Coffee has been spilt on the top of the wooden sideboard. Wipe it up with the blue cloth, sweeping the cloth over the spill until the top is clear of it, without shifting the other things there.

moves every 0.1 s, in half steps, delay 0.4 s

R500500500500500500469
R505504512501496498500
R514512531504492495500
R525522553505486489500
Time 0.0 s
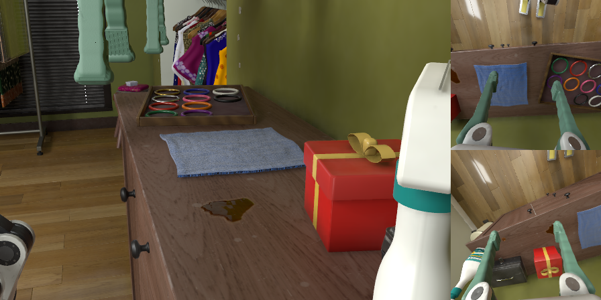C518 R470521384500600500497500600124e405419359 L466530506500600500497500600124e443423570

R533532574509480484500
R538536586509476482500
R541538591510474480500
R544538594512472480500
R542538593512472480500
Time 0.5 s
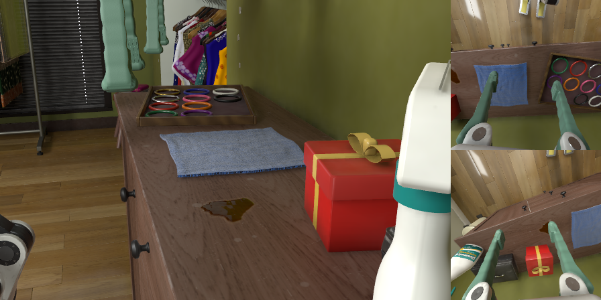C518 R475526395507600504487497599093e409421360 L466530506500600500497500600124e443423570

R542538593512474479500
R542538595512474479500
R542538593510474478500
R542536593510474478500
R540536594512474480500
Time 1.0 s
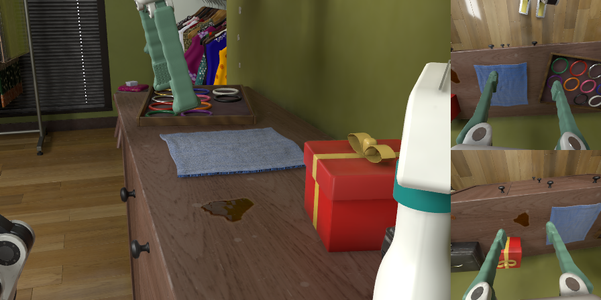C518 R486537421522596517461493592093e419426365 L466530506500600500497500600124e443423570

R540538592512474480500e545550525
R542538593510472478500e543570518
R542538593510472478500e540572520
R541538591512474480500e536574520
R540536588512476480500e536572527
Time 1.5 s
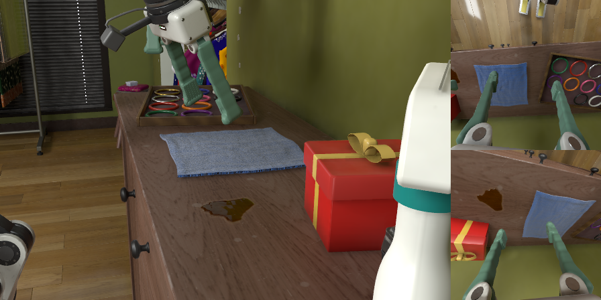C518 R497547447533589532439494579093e433436373 L466530506500600500497500600124e443423570

R533530574508482486500e530550533
R526520555e527530537
R512514530e516518523
R506504510501500498500e506502510
R502500501
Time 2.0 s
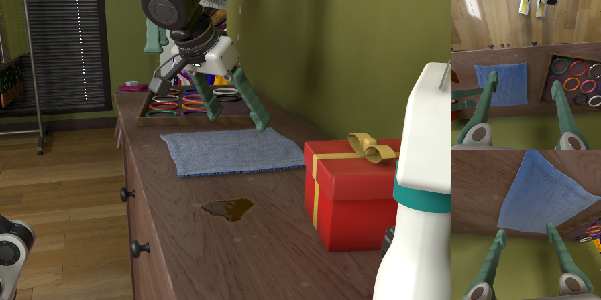C518 R508557471537579548422499562093e443453381 L466530506500600500497500600124e443422570

hold
hold
hold
R507510506
R513524514e511530513
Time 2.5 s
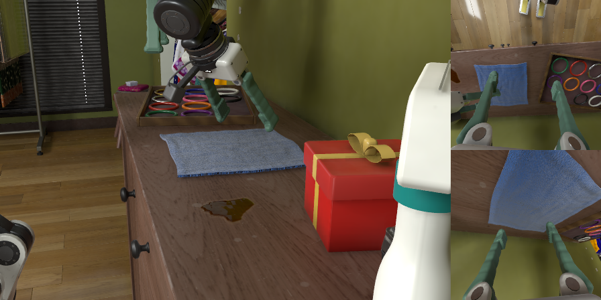C518 R510559475538579548421500562093e445455384 L466530506500600500497500600124e443423570

R514540516e510556509
R513550514e507570506
R508544508e501558502
R501534502e499538502
R499518502e498520499
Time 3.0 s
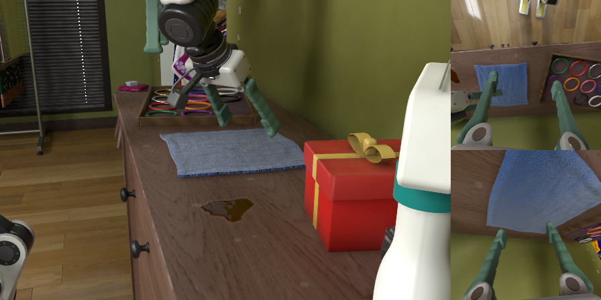C518 R512564477538579548421500562093e447461386 L466531506500600500497500600124e443423570

Re500506500
hold
hold
hold
R500504500
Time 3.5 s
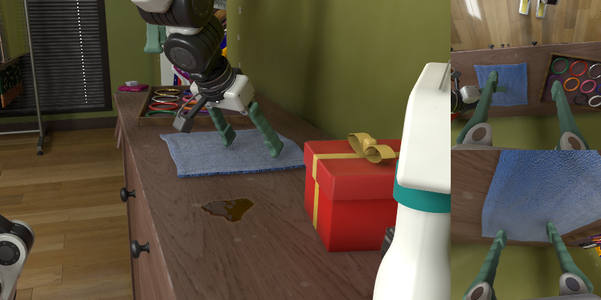C518 R513572478538579548421500562093e447470387 L466530506500600500497500600124e443423570

R500510500
R500512500
R500512500e497516497
R500512500
R500512500
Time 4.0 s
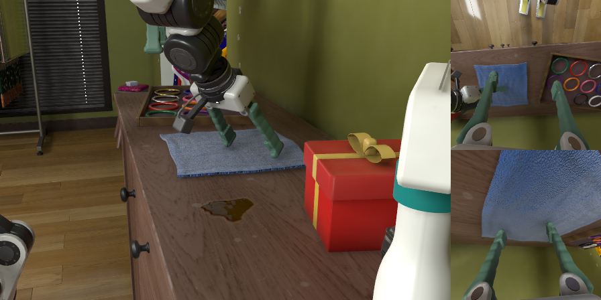C518 R513573478538579548421500562093e447471387 L466530506500600500497500600124e443423570

R500500500
hold
hold
hold
hold
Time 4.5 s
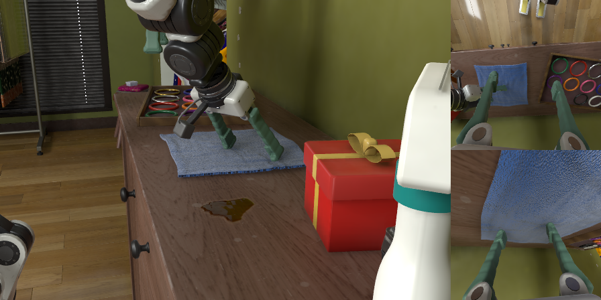C518 R513573478538579549421500562093e447473387 L466530506500600500497500600124e443423570

hold
R500504500
R500506500
R500506500500500500490
R500506500500500500490
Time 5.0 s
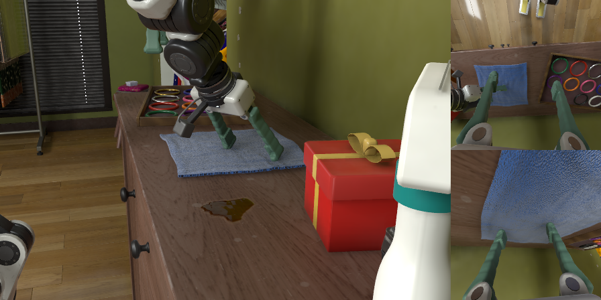C518 R513574478538579548421500562093e447473387 L466530506500600500497500600124e443423570

R500504500498500499490
R501506498498500499490
R501506498500500500490
R499504498500500500490
R499506498498500499490
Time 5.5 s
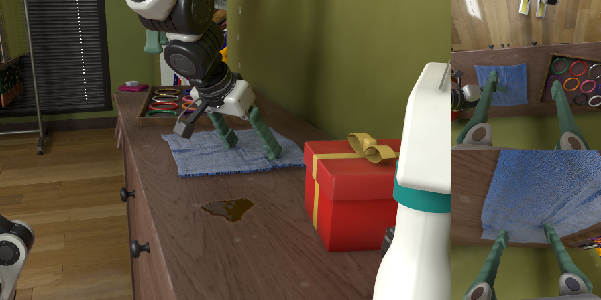C518 R513574479538579548421500562083e447473387 L466530506500600500497500600124e443423570

R501506498498500499490
R501506498500500500490
R501506498500500500490
R501506498498500499490
R500506500498500499490
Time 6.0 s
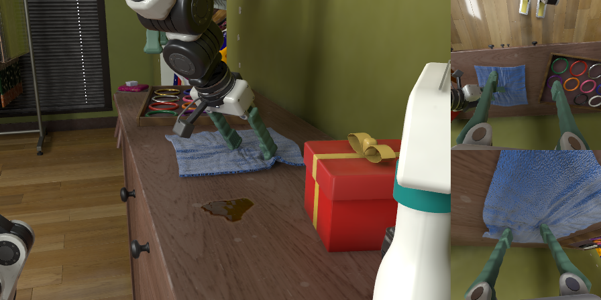C518 R513574479538579548421500562062e447473387 L466530506500600500497500600124e443423570

R500506500500500500490
R501506498500500500490
R501506498500500500490
R499506498499500502490
R499504498498500501490
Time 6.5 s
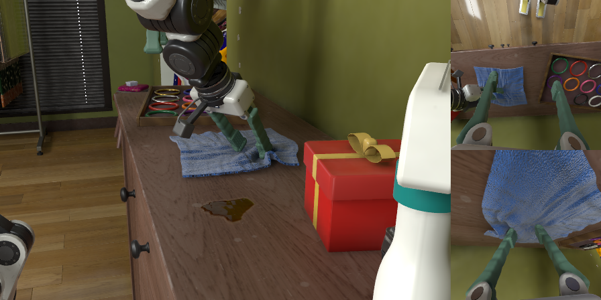C518 R513574479539578549421500562036e447473387 L466530506500600500497500600124e443423570

R500504500498500499490
R500506500500500500492
R500506500500500500494
hold
hold
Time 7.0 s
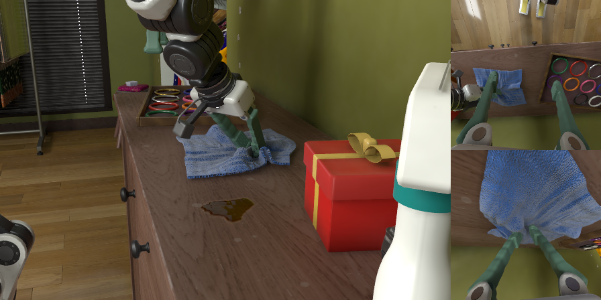C518 R513574478538579548421500562013e447473387 L466530506500600500497500600124e443423570

R500506500
R500508500
hold
hold
hold
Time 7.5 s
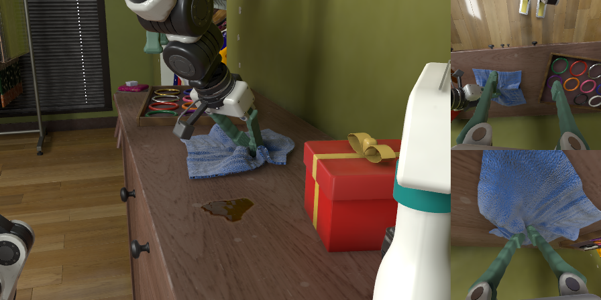C518 R513574479539579548422500562006e447473387 L466530506500600500497500600124e443423570

hold
hold
hold
hold
hold
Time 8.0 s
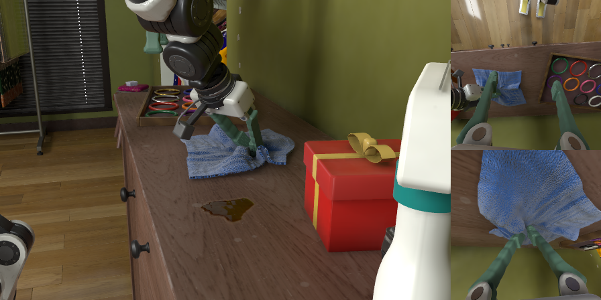C518 R513574478539579548422501562006e447473387 L466530506500600500497500600124e443423570

hold
hold
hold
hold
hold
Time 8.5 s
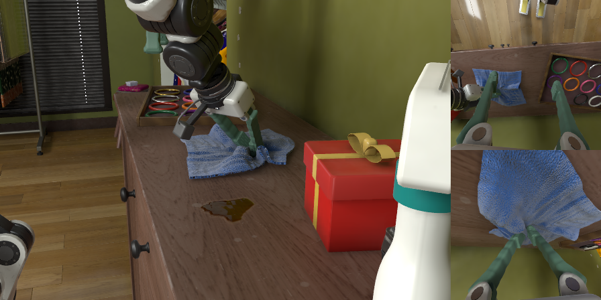C518 R513574478539579548422501562006e447473387 L466530506500600500497500600124e443423570

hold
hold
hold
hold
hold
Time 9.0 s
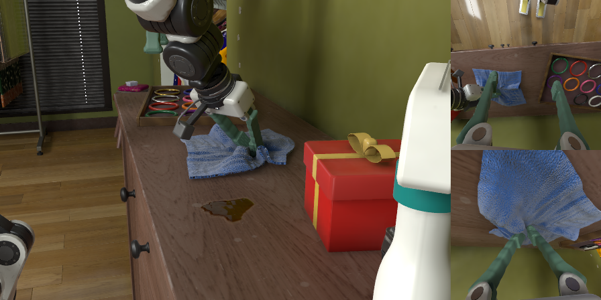C518 R513574478539579548422501562006e447473387 L466530506500600500497500600124e443423570

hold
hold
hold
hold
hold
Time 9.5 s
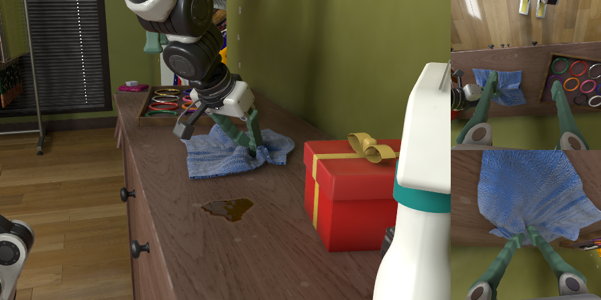C518 R513574478539579548422501562006e447473387 L466530506500600500497500600124e443423570

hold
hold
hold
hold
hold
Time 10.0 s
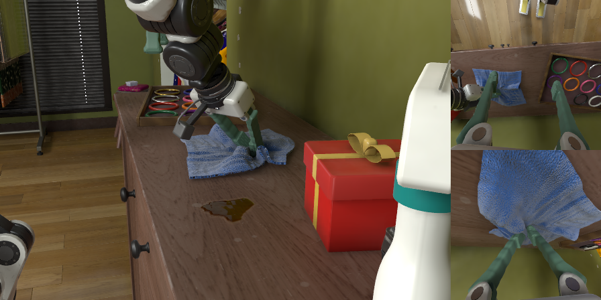C518 R513574478539579548422501562006e447473387 L466530506500600500497500600124e443423570

R497488489
R491474474
R482464453
R473462432
R469474418
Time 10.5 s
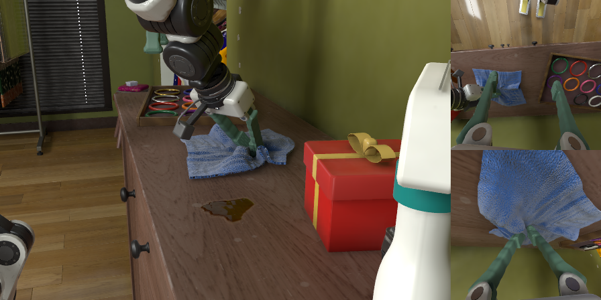C518 R513573477538579548421501562006e447472386 L466530506500600500497500600124e443423570

R466492414
R466506414e450482440
R468514416e457476453
R470526423e461486460
R475532433e467502468
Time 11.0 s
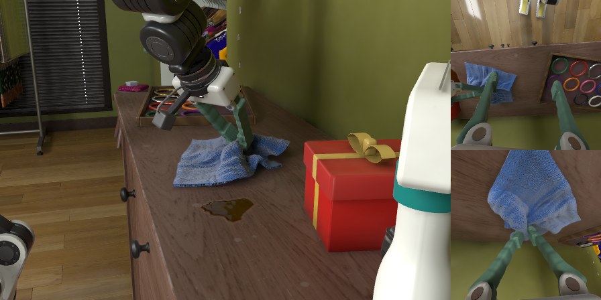C518 R505566459539579548422501562006e436466369 L466530506500600500497500600124e443423570

R482530453e475508476
R488526470e490504491
R494516486e497498497
Re500498500
hold
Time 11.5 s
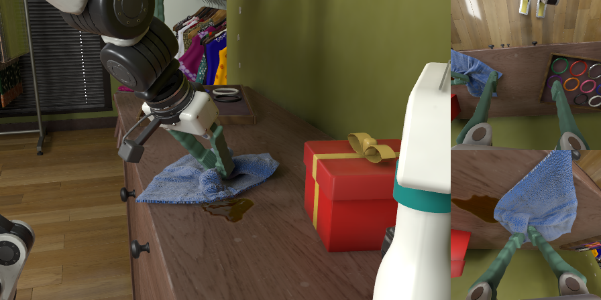C518 R498573440539579548421501562006e426464359 L466530506500600500497500600124e443423570

hold
R499504496
R500504479
R501506461
R503506447
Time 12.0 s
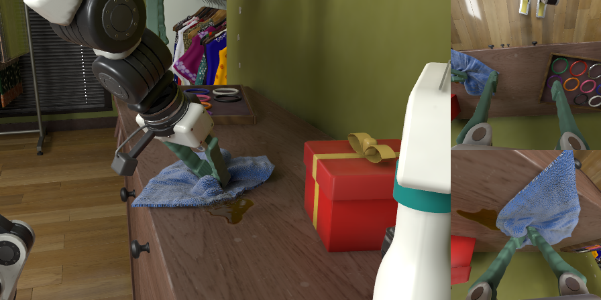C518 R497574438539578548421501562006e426464359 L466530506500600500497500600124e443423570

R503506438
R502506434
R502508434
R503508432
R501508432
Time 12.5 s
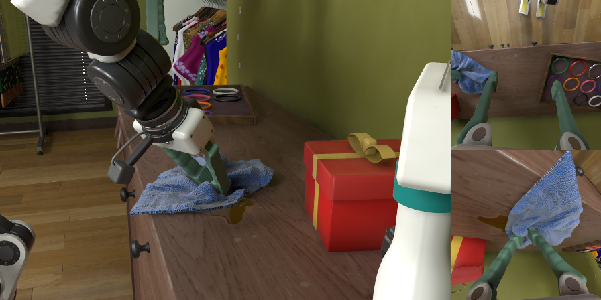C518 R498574428539578549421501562006e421463355 L466530506500600500497500600124e443423570

R501508432
R504508433
R521508441
R535506458
R540506492
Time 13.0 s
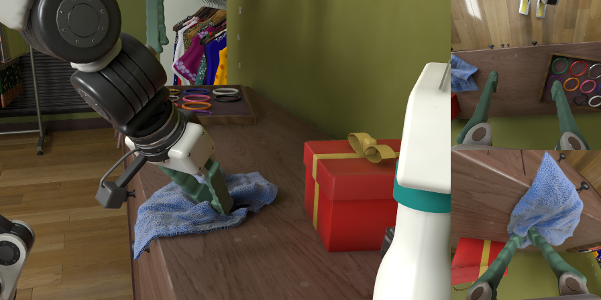C518 R498574410539578549421501562005e414463350 L466530506500600500497500600124e443423570

R538506527
R523506552
R507506564
R497504568
R497504568
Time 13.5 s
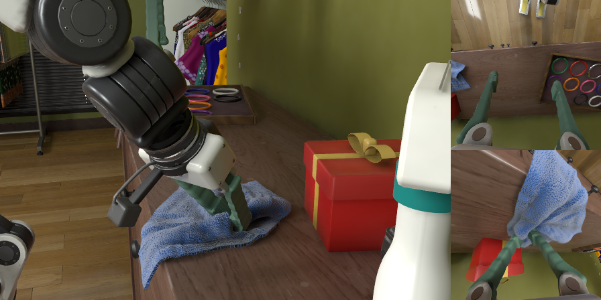C518 R506574404538579548421500562005e418463353 L466530506500600500497500600124e443423570

R497504568
R497504568
R497504568
R498506566
R498504558
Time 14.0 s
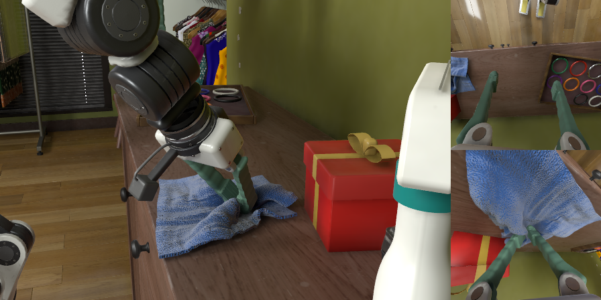C518 R506574421539579548421501562005e424463358 L466530506500600500497500600124e443423570

R497504547
R498504529
hold
hold
hold
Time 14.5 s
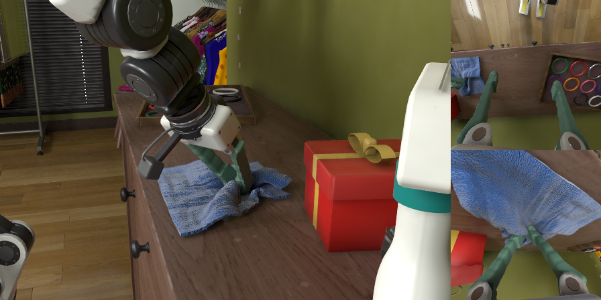C518 R506574437539579548421501562005e430463363 L466530506500600500497500600124e443423570

R501488513
R503474528
R506466552
R509464571
R510474582
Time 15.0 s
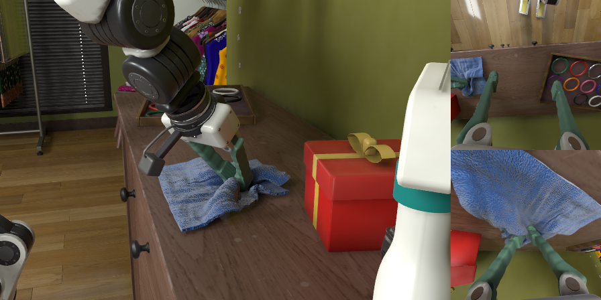C518 R506573438538579548421501562006e431463364 L466530506500600500497500600124e443423570

R510490588
R512502591
R510512588
R507520579
R507524564e525536543
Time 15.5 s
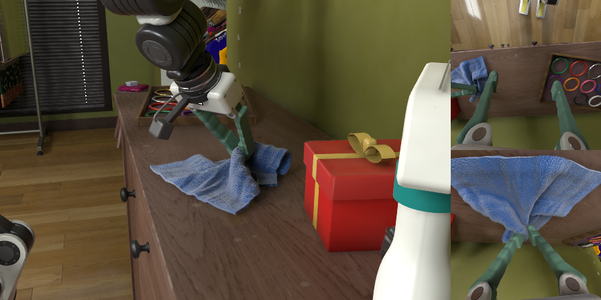C518 R508566458538579548421500562006e439459374 L466530506500600500497500600124e443423570

R506524545e511550520
R505522526e503550505
R501514513e500530500
Re500512500
hold
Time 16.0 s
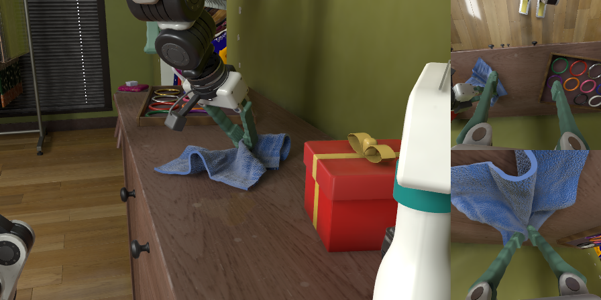C518 R511571477538579548421500562005e447466387 L466530506500600500497500600124e443423570

hold
hold
hold
hold
hold
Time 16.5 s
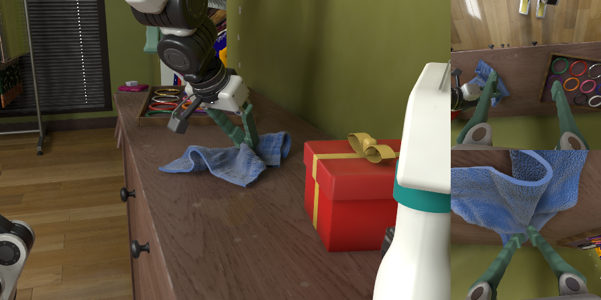C518 R511572479539579548422501562005e447470387 L466530506500600500497500600124e443423570

R498506501499500502540
R498504501499500502540
R499502502502500501540
R501498498502500501540
R493484488500500500540
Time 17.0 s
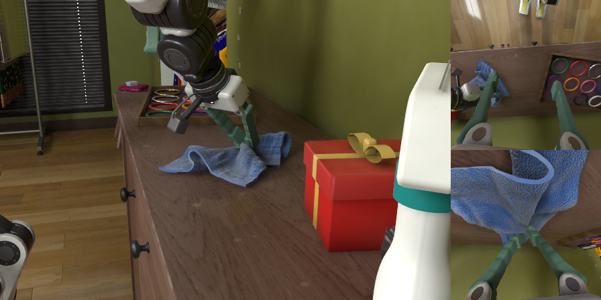C518 R511572479539579548422501562005e447470387 L466530506500600500497500600124e443423570

R486464477500500500540
R476438466500500500533
R468420460
R466412459
R467416462
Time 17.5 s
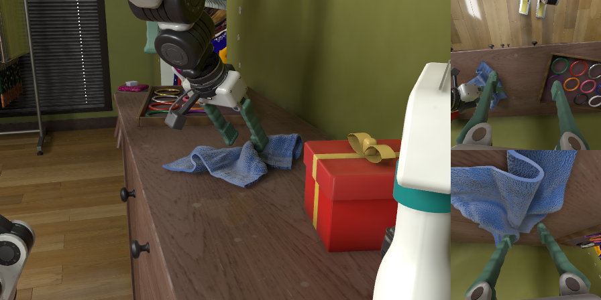C518 R509568477539579548422501562069e446467383 L466530506500600500497500600124e443423570

R474434468
R482454476e473476472
R491476489e487494486
hold
hold
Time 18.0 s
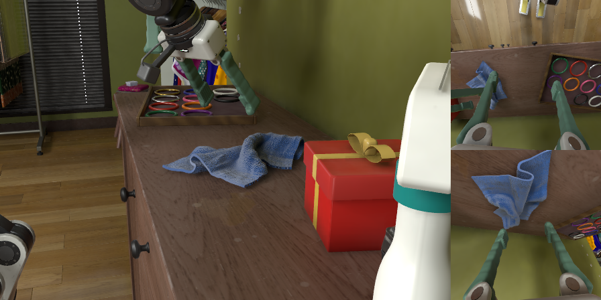C518 R501546467539578548422501562087e435453370 L466530506500600500497500600124e443423570

hold
hold
hold
hold
hold
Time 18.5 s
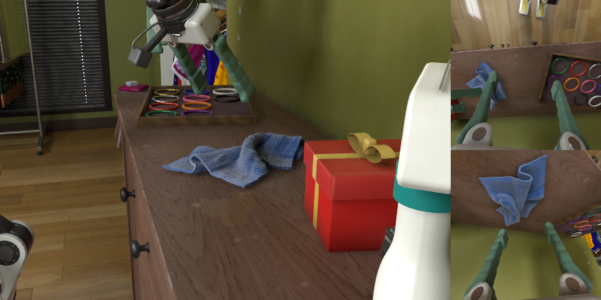C518 R500543465539579548422500562087e434452368 L466531506500600500497500600124e443423570

hold
hold
hold
hold
hold
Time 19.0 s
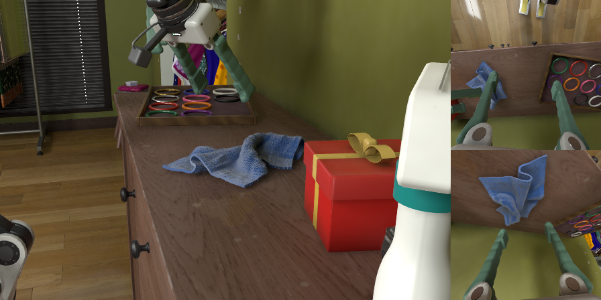C518 R500543465539579548422500562087e434452368 L466530506500600500497500600124e443422570

hold
hold
hold
hold
hold
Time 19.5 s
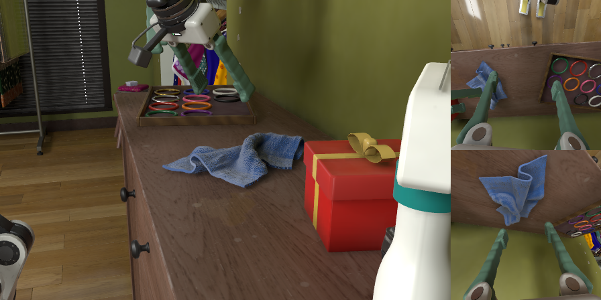C518 R500543465539579548422500562087e434452368 L466530506500600500497500600124e443422570

hold
hold
hold
hold
hold
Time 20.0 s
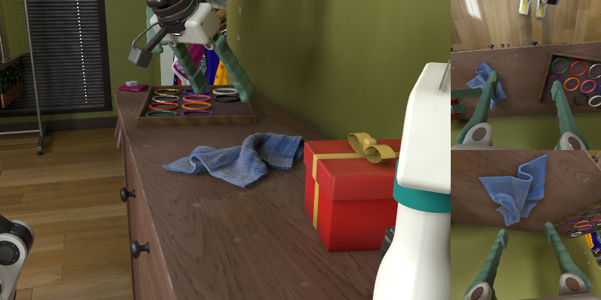C518 R500543465539579548422500562087e434452368 L466530506500600500497500600124e443422570

done
